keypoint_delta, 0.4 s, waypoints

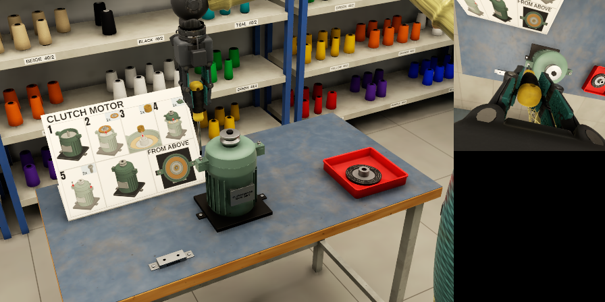R -89 517 1121, 0 100 1, 94 0 35, 31. Base. Camera 882, -2 52 86, 100 3 0

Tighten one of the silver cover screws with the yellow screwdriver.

R497501500540499496459500500 B500500500
